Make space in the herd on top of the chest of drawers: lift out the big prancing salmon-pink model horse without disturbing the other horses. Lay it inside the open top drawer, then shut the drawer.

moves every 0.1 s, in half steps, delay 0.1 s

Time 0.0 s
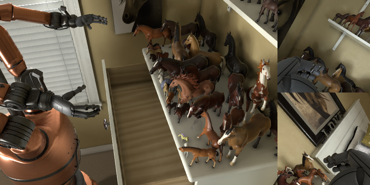C543 R456635390582511556554517418081t513490603i518589604m503590605r489590602e328622391 L444640524576511436436500424081t513510603i518411604m503411605r489410602e332612495

hold
R500496500 L500494500
R500482500e500482500 L500482500e500482500
R500466500e500464500 L500466500e502464501
R500454500e500456500 L500454500e500456500
R500450500e499458502 L500450500e497458498
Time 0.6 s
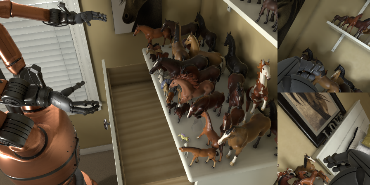C543 R456630390582511556554517418081t513490603i518589604m503590605r489590602e328618391 L444635524576511436435500424081t513510603i518411604m503411605r489410602e332608495

R500450500e499458502 L500450500e497460498
R498454499e500458500 L500454500e498458499
R500458500e500458500 L500458500e500458500
R500458500e500458500 L500460500e500458500
R500458500e500458500 L500460500e500458500
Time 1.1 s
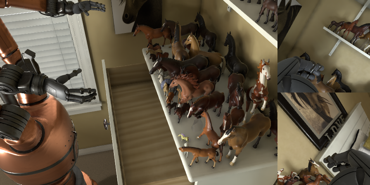C543 R456616390582511556554517418081t513490603i518589604m503590605r489590602e328604391 L444621524576511436435500424081t513510603i518411604m503411605r489410602e332595494

R500466500e499458497 L500466500e502458501
R500482500e501468496 L500480500e503468502
hold
hold
hold
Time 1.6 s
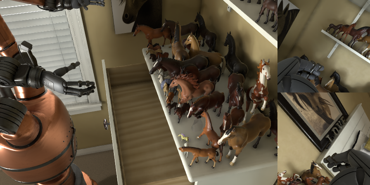C543 R456612390582511556554517418081t513490603i518589604m503590605r489590602e328598391 L444617524576511436436500424081t513510603i518411604m503411605r489410602e332588495

hold
hold
R500496500
R506492502499498497500
R515484506499496494500
R524472507500496490500
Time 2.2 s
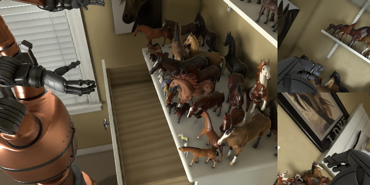C543 R457610391581510557556516419081t513490603i518589604m503590605r489590602e329597389 L444616524576511436435500424081t513510603i518411604m503411605r489410602e332588495

R535462509500494486500
R544456514500494483500e542484464
R553450515501496481500e553482459
R560446515499498480500e564480459
R569446516499500480500e576480460
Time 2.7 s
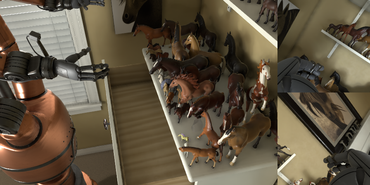C543 R470598395579497561561507421081t513490603i518589604m503590605r489590602e342593380 L444616524576511436435500424081t513510603i518411604m503411605r489410602e332588495

R577450519501504481500e587482463
R582458522501508484500e596484469
R587470526498514489500e605488478
R588484531496518495500e610492489
R589500540496520502500e613496502
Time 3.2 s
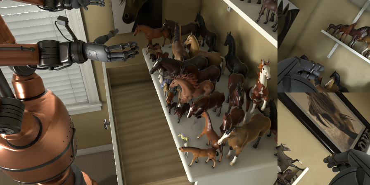C543 R490588400583489555555499416081t513490603i518589604m503590605r489590602e362589374 L444616524576511436436500424081t513510603i518411604m503411605r489410602e332588495

R585518549494522508500
R578536559491522516500
R570554568489522524500
R559566577485520529500e599512554
R544578584482518534500e588514566
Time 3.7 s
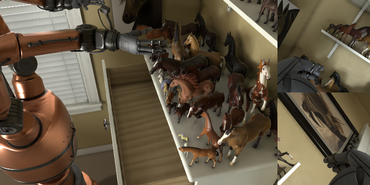C543 R513600416593509535536499407081t513490603i518589604m503590605r489590602e398591382 L444616524576511436436500424081t513510603i518411604m503411605r489410602e332589495

R528582590479514537500e578518571
R515588588480512540500e568524571
R502586584480510540500e556524570
R491580579481506538500e545524568
R484572572481504535500e536522561
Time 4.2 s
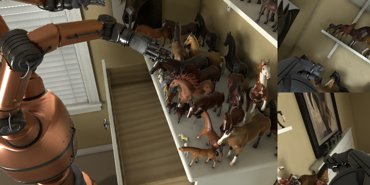C543 R516624439586547521527492404081t513490603i518589604m503590605r489590602e415597401 L444616524576511436436500424081t513510603i518411604m503411605r489410602e332588495

R480564561483502532500e526522554
R480552550486500527500e518518544
R482538536489500519500
R487524523492500512500
R492512512
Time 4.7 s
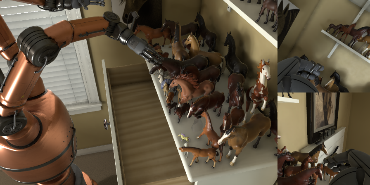C543 R511638451574566513529486405081t513490603i518589604m503590605r489590602e420601412 L444616524576511436436500424081t513510603i518411604m503411605r489410602e332589495

R498502503501500503500
hold
R500500500500500500500
hold
R504506501t500510501i500490501m500489500r500489500
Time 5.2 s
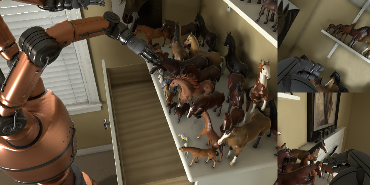C543 R510638452573567512529486405081t513490603i518589604m503590605r489590602e420601413 L444616524576511436435500424081t513510603i518411604m503411605r489410602e332589495

R516520501t500512501i500488501m500488500r500488500
R525530503t500513501i500487501m500488500r500489500
R527534504t500511500i500489500m500488500r500489500
R528536505t500504500i500499500m500499500r500494500
R528534502t501516499i500492499m500495499r500494500
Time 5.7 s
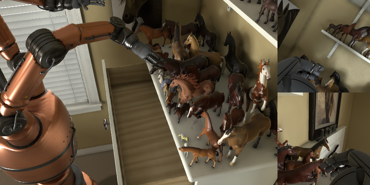C543 R516646453573567513529486405054t513506605i518572606m503573605r490573602e424606415 L444616524576511436435500424081t513510603i518411604m503411605r489410602e332589495

R528534502t500502500i500499500m500499500r500496500
R527534504t501516498i500490499m500493499r500497500
R527536504t499497500i500499500m500497500
R527536504
R524532504i500503500
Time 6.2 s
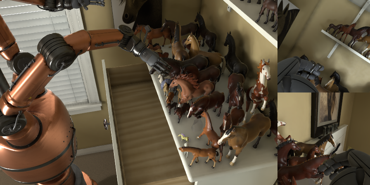C543 R524656454573567512529486405042t513513604i518567605m503569605r490569602e430612419 L444616524576511436436500424081t513510603i518411604m503411605r489410602e332589495

R519524504t500497500
R511514502
R504506501
hold
hold
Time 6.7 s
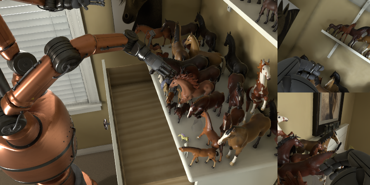C543 R527659454573567512529486405046t512510604i518569605m503569605r490569602e432615421 L444616524576511436435500424081t513510603i518411604m503411605r489410602e332589495

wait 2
R506510502
R513524502
R523540502
R530548502
R533548501
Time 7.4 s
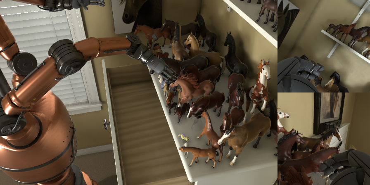C543 R531667455573567512529486405046t512510604i518569605m503569605r490569602e436621423 L444616524576511436436500424081t513510603i518411604m503411605r489410602e332589495

R530544502
R527538499
R527534497
R524528497
R521524498
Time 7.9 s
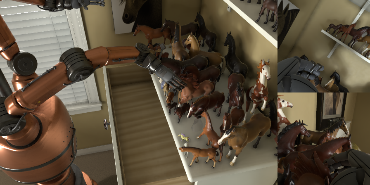C543 R539677455573567512529486405046t512510604i518569605m503569605r490569602e440631426 L444616524576511436436500424081t513510603i518411604m503411605r489410602e332589495

R513514499
hold
hold
hold
hold
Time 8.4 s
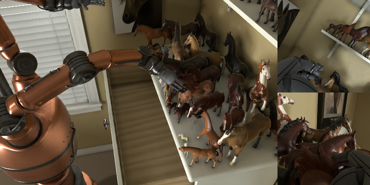C543 R541679455573567512529486405046t512510604i518569605m503569605r490569602e441633427 L444616524576511436435500424081t513510603i518411604m503411605r489410602e332589495

Rt500505500i500495500m500496500r500495500
hold
Rt500505500i500495500m500495500r500495500
Rt500504500i500495500m500496500r500495500
Rt500504500i500495500m500496500r500495500
Rt500504500m500496500r500495500
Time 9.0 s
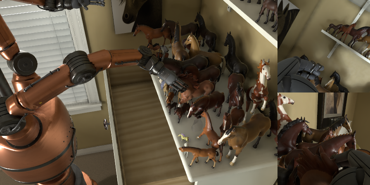C543 R541679455573567512529486405034t513516604i518562605m503563605r490562602e441633427 L444616524576511436435500424081t513510603i518411604m503411605r489410602e332589495

Rt500504500i500495500m500496500r500495500
Rt500504500i500501500m500496500r500495500
Rt500499500i500501500m500496500r500494500
Rt500505499i500496499m500499500r500497500
Rt501517495i500488497m500495498
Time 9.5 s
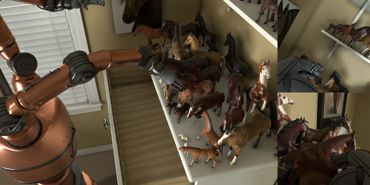C543 R541679455573567512529486405027t513520605i518561605m503559605r490555602e441633427 L444616524576511436435500424081t513510603i518411604m503411605r489410602e332589495

Rt502523492i499485496m500494497
Rt502518494m500493498
Ri499486496m500492498r500499500
hold
Rt502518494i500485496
Rt503522492i500483495m501491497
R500500500501500498500t503526488i499481493m501490496
R500498500502502497500t502519493i499485495m501492497
